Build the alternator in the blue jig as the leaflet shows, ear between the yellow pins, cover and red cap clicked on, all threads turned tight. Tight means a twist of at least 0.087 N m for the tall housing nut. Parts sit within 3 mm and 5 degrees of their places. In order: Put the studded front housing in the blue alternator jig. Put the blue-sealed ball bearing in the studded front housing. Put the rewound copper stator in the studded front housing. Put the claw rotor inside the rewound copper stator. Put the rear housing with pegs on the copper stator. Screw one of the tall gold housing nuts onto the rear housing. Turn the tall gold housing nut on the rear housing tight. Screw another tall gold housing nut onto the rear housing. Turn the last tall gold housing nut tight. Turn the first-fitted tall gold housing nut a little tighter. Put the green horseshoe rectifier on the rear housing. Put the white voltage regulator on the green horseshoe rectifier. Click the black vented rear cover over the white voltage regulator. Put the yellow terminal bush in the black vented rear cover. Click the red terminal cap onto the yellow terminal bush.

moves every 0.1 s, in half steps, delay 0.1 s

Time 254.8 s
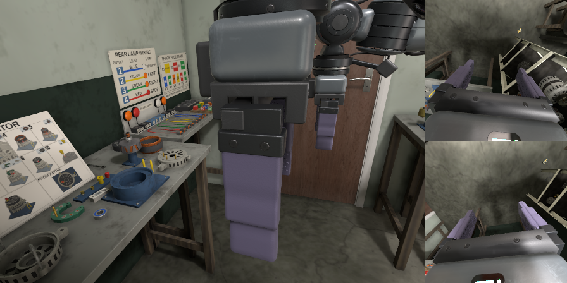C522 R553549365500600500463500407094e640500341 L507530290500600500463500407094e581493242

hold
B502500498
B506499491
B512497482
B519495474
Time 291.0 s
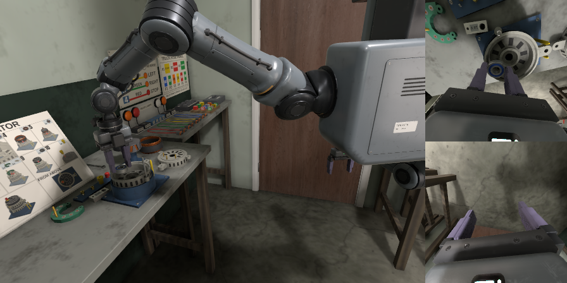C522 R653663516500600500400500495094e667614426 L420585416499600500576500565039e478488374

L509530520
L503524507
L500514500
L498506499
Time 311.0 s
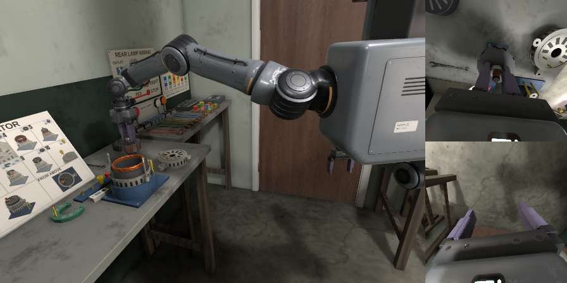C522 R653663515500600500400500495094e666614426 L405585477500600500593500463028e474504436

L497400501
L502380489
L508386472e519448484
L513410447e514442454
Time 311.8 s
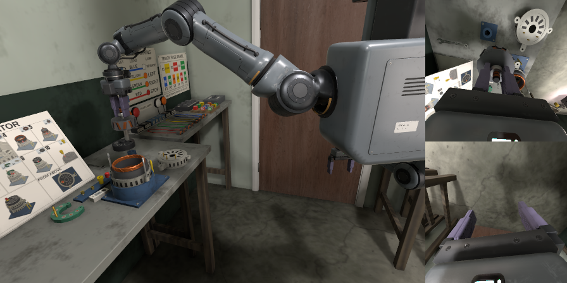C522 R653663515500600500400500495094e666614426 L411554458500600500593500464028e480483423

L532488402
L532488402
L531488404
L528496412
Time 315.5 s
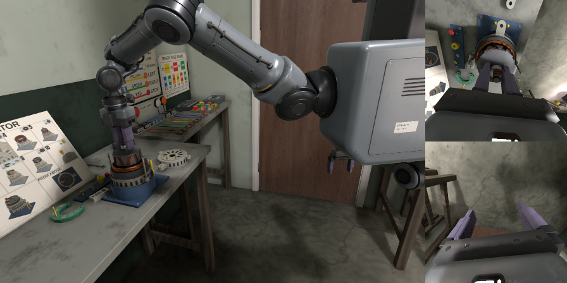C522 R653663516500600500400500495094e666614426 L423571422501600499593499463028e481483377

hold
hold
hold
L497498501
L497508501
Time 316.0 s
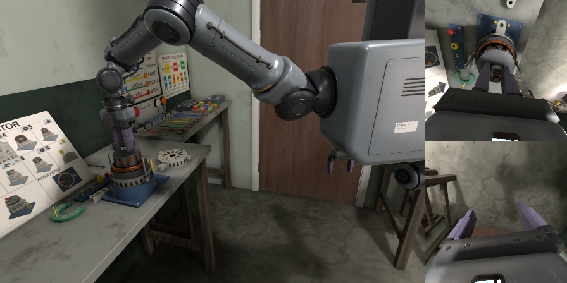C522 R653663516500600500400500495094e666614426 L423572422500600499593499463028e480483377

L497516501
L497516501
L497518501
L497518501
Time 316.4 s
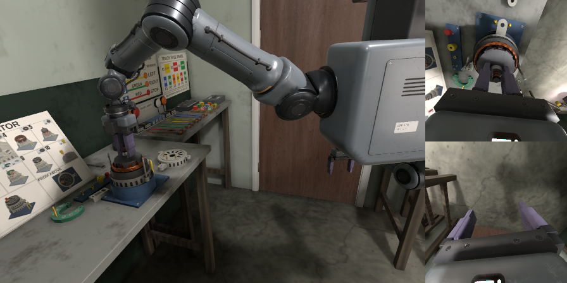C522 R653663515500600500400500495094e666614426 L423578422500600499593499463028e479485376

L497514501
L497510501
hold
L497492501
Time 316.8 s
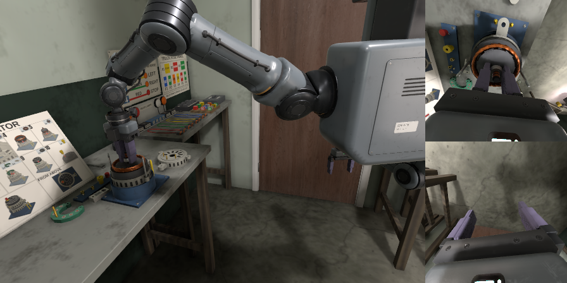C522 R653663515500600500400500495094e666614426 L423583422500600499593499463028e477488376

hold
hold
hold
L497500501500500500512
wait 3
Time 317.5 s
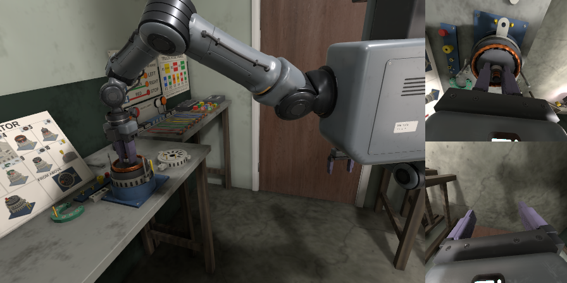C522 R653663516500600500400500495094e666614426 L423583422501600499593499464028e477488377

hold
hold
hold
hold
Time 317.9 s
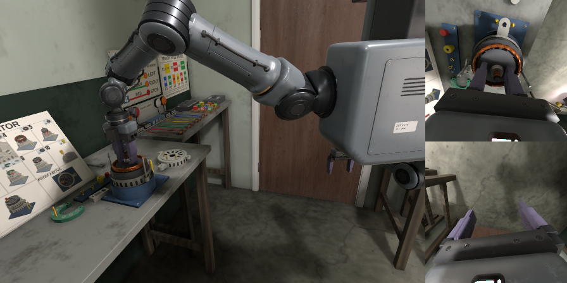C522 R652663516500600500400500495094e666614426 L423583422501600499593499463040e477488376

hold
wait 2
L503500499
hold
hold
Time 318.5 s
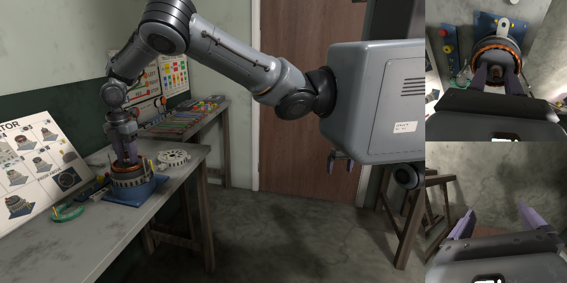C522 R652663516500600500400500495094e666614426 L423583422501600499593499463040e477488376

hold
L500486500
L502468501500500500505
L505448510
L512440526500500500520
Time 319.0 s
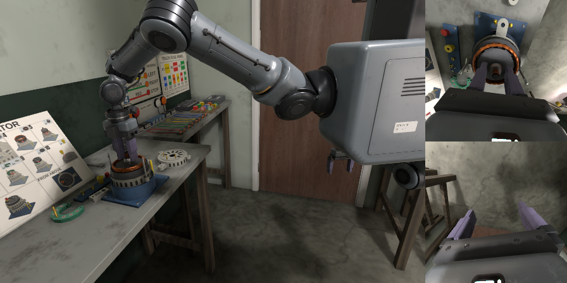C522 R652663516500600500400500495094e666614426 L423579422500600499593499463040e478486376

L525456551500502500500
L538480572500504500537
L545496584
L546506589500502500510
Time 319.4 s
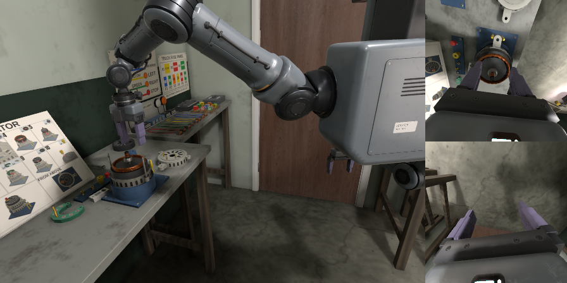C522 R652663516500600500400500495094e666614426 L429570432500600499593500462068e480482380

L546522586500504500500
L543540583
L539554575503502499500
L535564569503502499500
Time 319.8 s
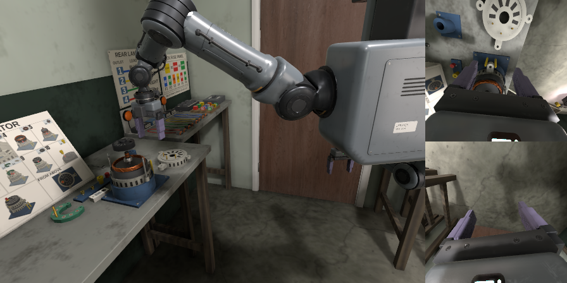C522 R652663516500600500400500495094e667614426 L439575452500600499592500460078e476486390

L532570562502502501500
L528568554502502501500
L519552535
L508534517
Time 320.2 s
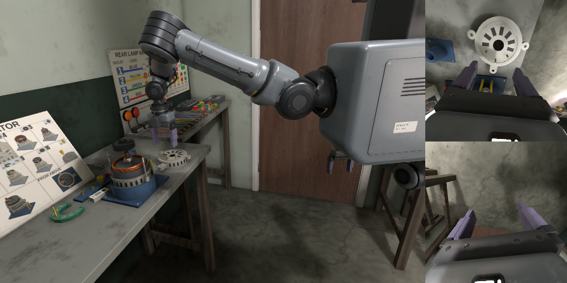C522 R652663516500600500400500495094e667614426 L446589465500600500591500459078e470495399

L503516507
L499504502500502500500
hold
hold
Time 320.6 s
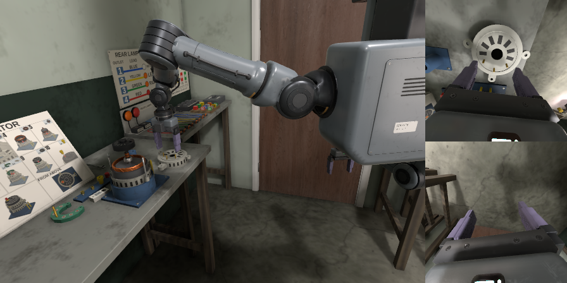C522 R652663515500600500400500495094e666614426 L447594468500600500591500458078e469498401

hold
L499506502
L498514503
L499526502
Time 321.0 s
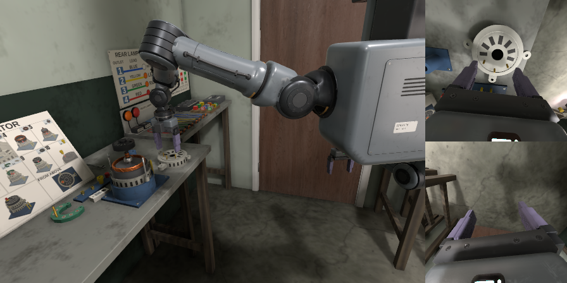C522 R652663516500600500400500495094e666614426 L447595468500600500591500458078e468498402

L500534500
L500530500
L500518500
L500508500
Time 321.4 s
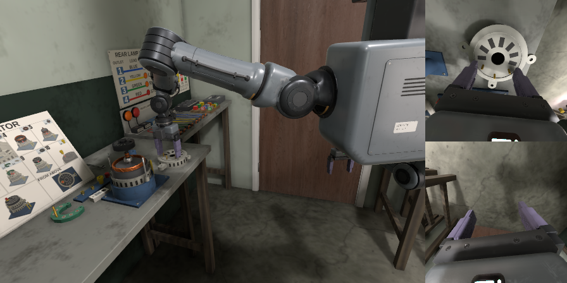C522 R652663515500600500400500495094e666614426 L447601468500600500591500458078e467501403

hold
hold
L500500500500502500460
L500500500500502500460
L500500500500500500460
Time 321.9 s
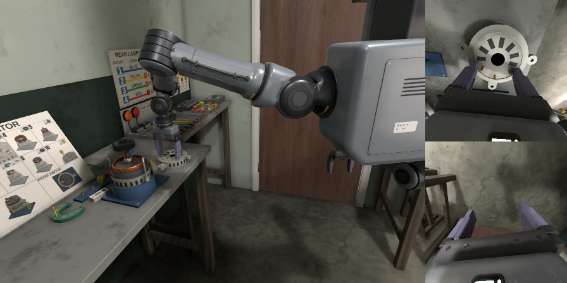C522 R652663516500600500400500495094e666614426 L447602468500600500590500457078e467502403

hold
hold
L500500500500500500460
L500500500500500500490
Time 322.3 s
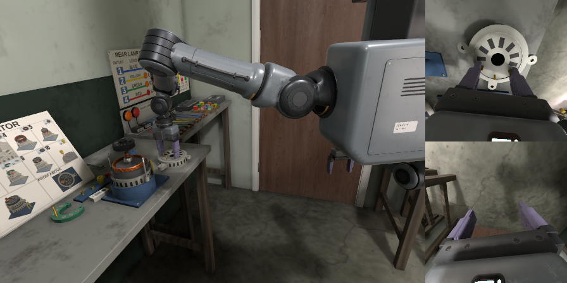C522 R652663516500600500400500495094e666614426 L447602468500600500590500457063e467502403

L500500500500500500490
L500500500500500500490
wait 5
L498482499500494500500
L496462495500486500500
L494430491502478501500
L491406485500470500500
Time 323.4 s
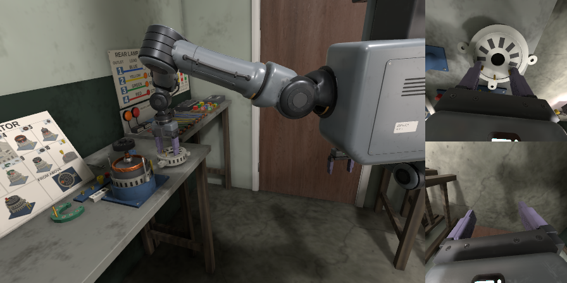C522 R653663516500600500400500495094e666614426 L446597467500600500593500464063e468500402

L489392484500464500500e529440480
L491392485500462500500e541426487
L491394485500464500500e545428492
L491404485500464500500e539444493
